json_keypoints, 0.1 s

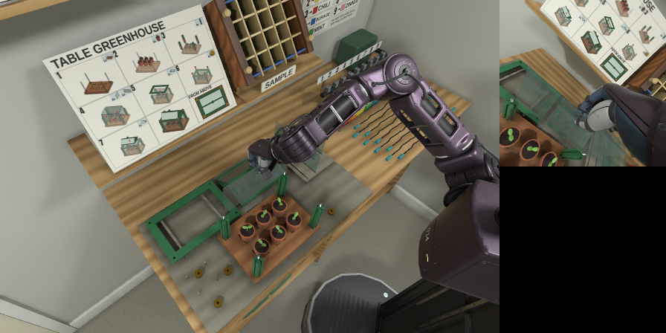R 566 -47 289, 0 0 -100, 87 -49 0, 0, tips 13 35 104, 19 46 105, 6 45 105, -8 34 49, -17 31 48. Base. Camera 433 410 926, 20 -57 -80, -94 -35 2
{"arm": {"points": [566.2, -46.8, 409.0, 557.7, -42.4, 288.9, 575.1, -52.2, 289.0], "thumb": [12.6, 34.9, 104.4], "index": [19.5, 45.6, 105.3], "middle": [5.9, 45.2, 105.3], "ring": [-8.0, 34.1, 48.5], "little": [-16.8, 31.0, 47.9]}, "base": [0.0, 0.0, 0.000]}

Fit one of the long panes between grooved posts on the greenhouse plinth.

{"arm": {"points": [564.5, -46.8, 404.7, 557.2, -42.6, 284.6, 575.1, -52.7, 284.9], "thumb": [14.6, 52.7, 96.7], "index": [17.8, 36.4, 101.4], "middle": [4.8, 37.0, 101.2], "ring": [-8.1, 34.2, 48.1], "little": [-16.2, 31.0, 48.2]}, "base": [0.1, 0.1, 0.000]}
